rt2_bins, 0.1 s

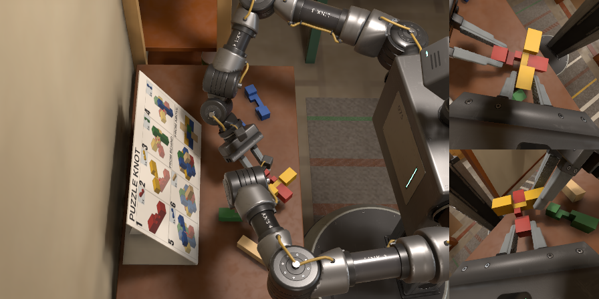R 431 -108 883, -48 67 -57, 81 58 0, 27. L 428 -33 897, -41 -32 -86, -59 81 -2, 32. Base. Camera 657 687 2440, -8 -49 -87, -99 14 1

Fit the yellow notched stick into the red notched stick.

0 128 128 128 128 128 128 255 128 128 128 128 128 128 163 128 128 128
